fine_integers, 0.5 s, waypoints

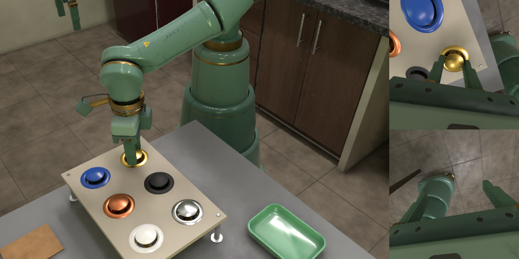R 364 -305 962, 0 0 -100, 0 -100 0, 110. L 467 268 893, -1 1 -100, -64 -77 0, 37. Base. Camera 731 845 1481, -46 -61 -64, -81 59 1
36443,-30455,96189,-31409,0,6,11000,46686,26776,89270,-29520,10632,114,3687,0,0,0

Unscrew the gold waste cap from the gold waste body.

36437,-30433,96196,-31411,0,0,11000,46706,26759,89333,-30684,-6324,7,3194,1,0,1
